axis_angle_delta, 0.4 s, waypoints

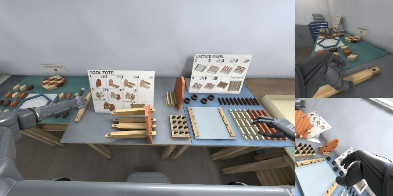R 332 -480 226, 38 18 -91, 82 38 42, 31, tips 13 17 104, 20 61 106, 5 61 105, -8 34 55, -18 32 50. L 592 484 68, 62 -2 -79, -3 -100 0, 46, tips 13 -10 105, 20 -68 106, 5 -69 105, -8 -34 55, -18 -32 50. Base. Camera 129 1 671, 63 1 -78, 2 -100 0

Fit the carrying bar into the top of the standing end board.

right position: 0.0 0.0 0.0; thumb: 0.0 -0.1 0.0; middle: 0.0 0.0 0.0; ring: 0.0 0.0 0.0; little: 0.0 0.0 0.0
left position: -0.1 0.0 -4.8; rotation: 0.15 0.22 0.96 1.0; gripper: 4.5; thumb: 0.0 0.0 0.0; index: 0.0 0.0 0.0; ring: 0.0 -0.1 -0.1; little: 0.0 0.0 0.0
base: 0.0 0.0 0.0
